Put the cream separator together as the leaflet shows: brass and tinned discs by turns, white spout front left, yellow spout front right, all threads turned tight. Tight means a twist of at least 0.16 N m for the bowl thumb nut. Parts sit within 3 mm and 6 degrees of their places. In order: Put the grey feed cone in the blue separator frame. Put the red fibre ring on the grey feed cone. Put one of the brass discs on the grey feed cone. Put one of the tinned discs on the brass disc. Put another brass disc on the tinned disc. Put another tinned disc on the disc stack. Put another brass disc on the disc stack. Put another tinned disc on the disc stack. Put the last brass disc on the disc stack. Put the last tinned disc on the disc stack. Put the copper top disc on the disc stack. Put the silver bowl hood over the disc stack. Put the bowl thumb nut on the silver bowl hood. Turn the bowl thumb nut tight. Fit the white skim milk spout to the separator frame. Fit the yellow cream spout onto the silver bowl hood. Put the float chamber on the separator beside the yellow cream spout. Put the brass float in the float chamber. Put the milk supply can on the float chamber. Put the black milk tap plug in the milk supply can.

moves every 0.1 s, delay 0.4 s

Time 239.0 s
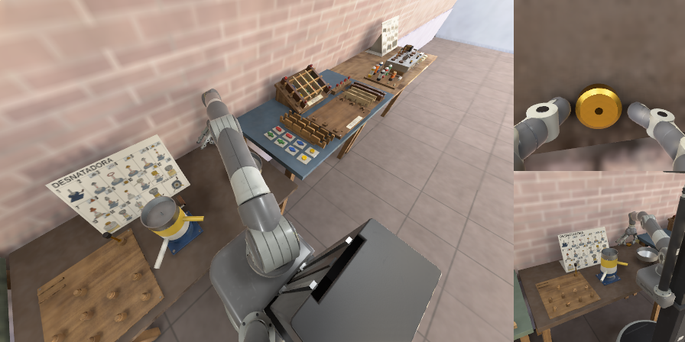C554 R440696452496600497415495447059t500458676i530624657m500541678r470624657e475603363

Rm500495500
Rt500505500m500495500
Rt500505500m500495500
Rt500505500m500495500
Rt500505500m500495500
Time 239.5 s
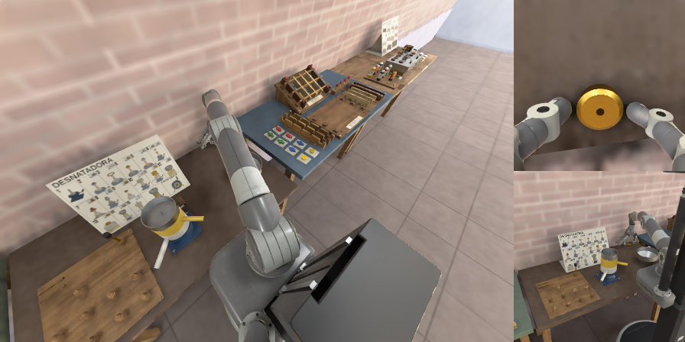C554 R440696452497600498415496447054t500460676i530624657m500537678r470624657e475603363

Rt500505500m500499500
Rt500503499i500499501m500496499r500499501
Rt500505499i500494505m500492498r500493506
Ri500493506
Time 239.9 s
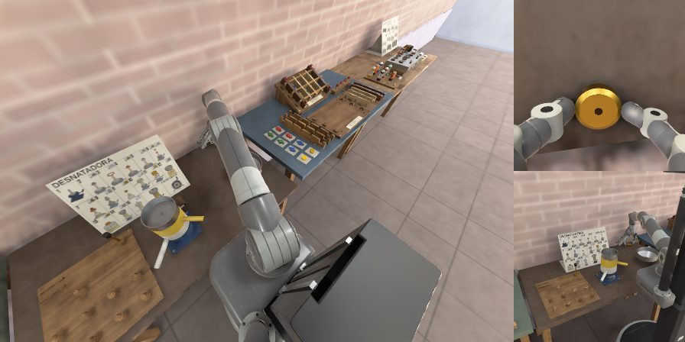C554 R440696452497600498415496447046t500463676i530624657m500533678r470624657e475603363

Rt500506499i500492506m500491498r500493506
Ri500492506r500492506
Ri500492506r500492506
Ri500492505m500493498r500492506
